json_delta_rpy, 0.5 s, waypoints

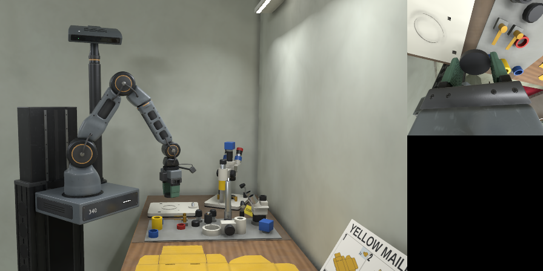R 275 290 921, 1 0 -100, 93 -36 1, 56. Base. Camera 1277 -910 1306, -57 82 -9, 82 57 1

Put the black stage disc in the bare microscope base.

{"arm": {"position": {"x": -79.3, "y": 81.0, "z": -50.8}, "rotation": {"roll": 0.2, "pitch": 0.3, "yaw": 0.0}, "grip": 0.49}}
